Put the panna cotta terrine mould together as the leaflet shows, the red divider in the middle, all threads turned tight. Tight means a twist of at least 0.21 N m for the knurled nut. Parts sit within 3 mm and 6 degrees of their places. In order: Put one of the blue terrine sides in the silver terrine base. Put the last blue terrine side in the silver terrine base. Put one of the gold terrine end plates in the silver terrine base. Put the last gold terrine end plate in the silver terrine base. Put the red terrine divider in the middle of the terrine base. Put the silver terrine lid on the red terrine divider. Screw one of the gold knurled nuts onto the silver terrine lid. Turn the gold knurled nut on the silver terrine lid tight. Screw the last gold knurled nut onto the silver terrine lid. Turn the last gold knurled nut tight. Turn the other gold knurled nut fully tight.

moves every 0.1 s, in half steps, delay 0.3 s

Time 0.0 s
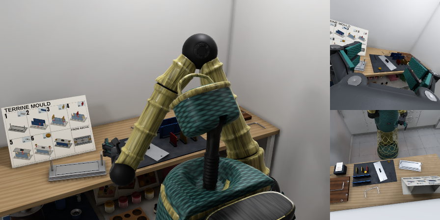C525 R461690573492507599600497509112e529589549

hold
B505500498
B517500493
B531500487
B543499482
B551499479
B552499480
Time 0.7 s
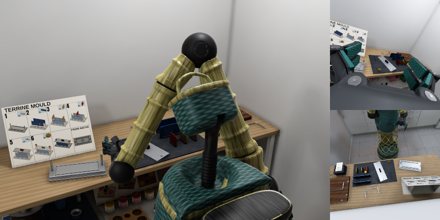C525 R460689578493506600600497507112e528589552

B548499481
B540499485
B526500490
B511500497
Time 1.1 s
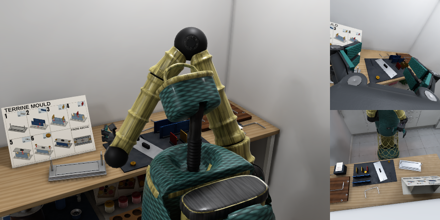C525 R456690603499507600600497501112e523589571

hold
hold
hold
hold
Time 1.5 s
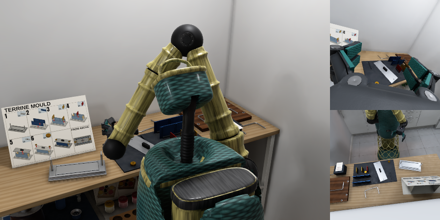C525 R455690613502507600600497498112e521589582

hold
R502498500500500500460 B500500500
R507494513496504499460
R516488527491506496460
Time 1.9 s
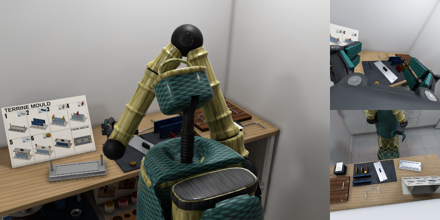C525 R455690613502507600600497499112e521589582

R528492545485510495460
R538502559479516497460
R545512572474520495500
R549516581470522496500
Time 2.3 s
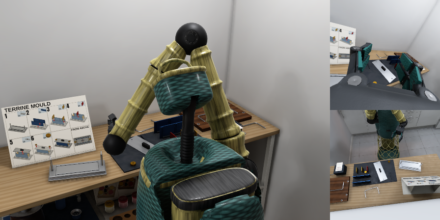C525 R458688617505511599600495495066e525589585

R551518583469522499500
R554520584469522501500
R553524582468522503500
R549522583468522505500
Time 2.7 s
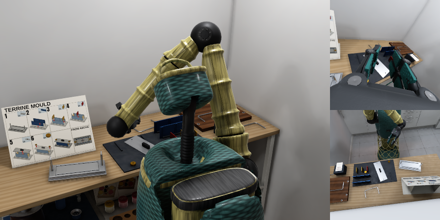C525 R468691634521531593598490481035e539591599

R551522583471522507500
R551522581471522508500
R551522581472522510500e579548560
R551522581472524512500
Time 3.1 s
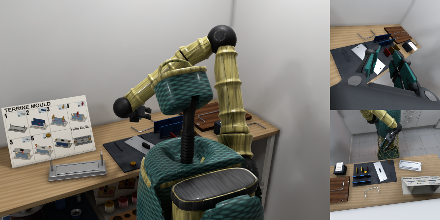C525 R480696653534553577594486468035e557597615

R551524583473524516500
R549522583473524518500
R549520581476524520500
R549522581478524519500
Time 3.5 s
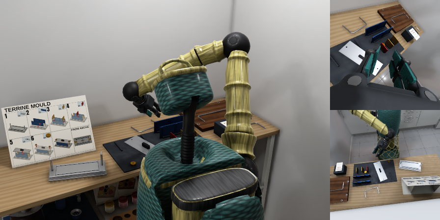C525 R491701671541572556588486454035e573607628

R549522581478524521500
R549522581480526523500e563560535
R549524581481526525500e560560532
R549524581483526526500e555556525
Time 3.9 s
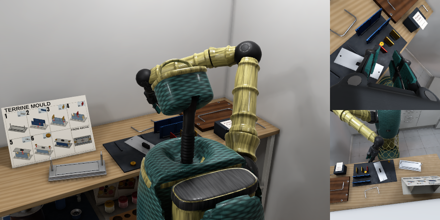C525 R502706690537587533580488441035e589618637

R547526582486526528500
R546528580488526527500
R544534578490526527500
R541542575492526526500
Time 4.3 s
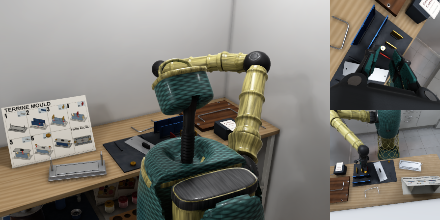C525 R513712708524596513568493427035e602631644

R533546558495520522500
R523542538497514515500
R510536518500508508500
R501530506
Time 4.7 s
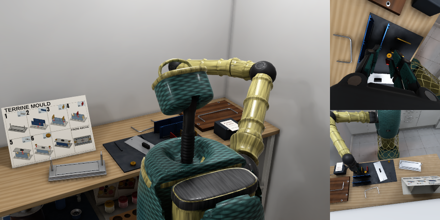C525 R523721725505600501553498415035e611644649

R498518500
R498510500500500500500
R500506498
hold
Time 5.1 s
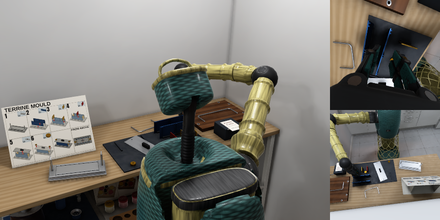C525 R525728729500600500549500413035e614650650

hold
hold
hold
R498500500
R498502500
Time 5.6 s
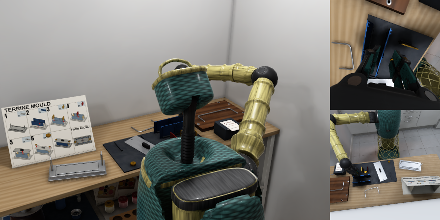C525 R526730729500600500549500413035e614651651

R500514500
R502532502
R503552505500502500500
R503564505
R501560504
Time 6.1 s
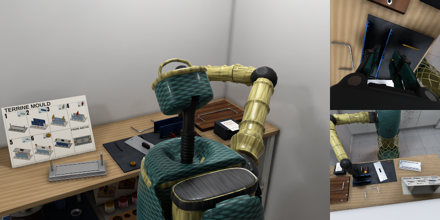C525 R525732729500600500549500413035e614651651

R500548500
R498532498
R499524496
R500514498
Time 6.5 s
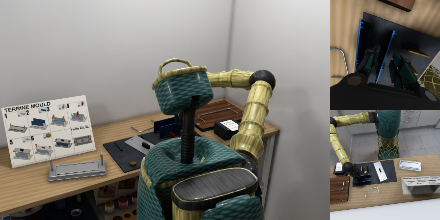C525 R526745731500600500548500412035e613656654

R500508500
Re504508501
R498500498
hold
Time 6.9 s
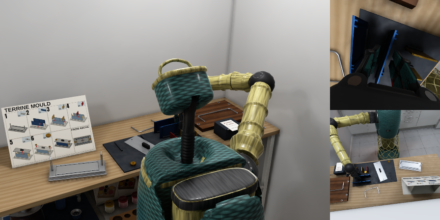C525 R526750731500600500548500412035e613658654

R500500498
hold
hold
R500500498500502500465
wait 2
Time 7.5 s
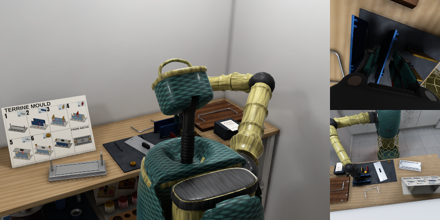C525 R526750730500600500548500412035e613659655

R498498500
hold
hold
R500496498
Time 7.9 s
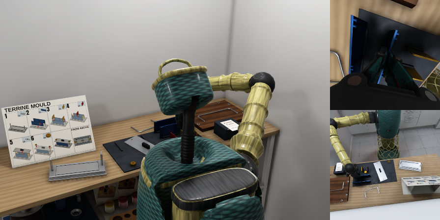C525 R526751730500600500547500412004e613659655

R500480498
R498460498500498500500
R495438495500496500500
R490422492500494500500
R478412482500488500500
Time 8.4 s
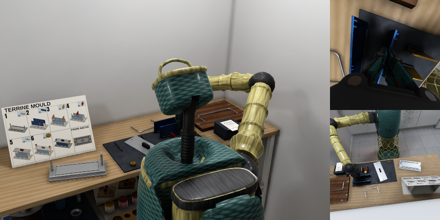C525 R526749730500600500547500412004e613658654

R462408469500478500500
R445420457500468500500
R433436449500460500500
R424456443500454500500
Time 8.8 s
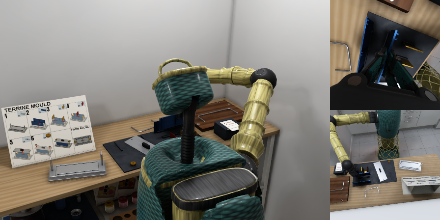C525 R524733729500600500552500415004e613652652

R418472436498452500500
R416484435498450500500e463494510
R415492433500448500500e460498513
R418498434500448500500
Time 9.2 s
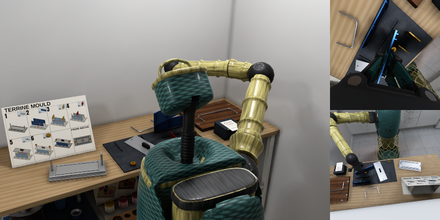C525 R510719718500600501575501434004e608645650

R417498432498448500500
R415498433498448500500
R416500435498448500500
R416498435498450502500
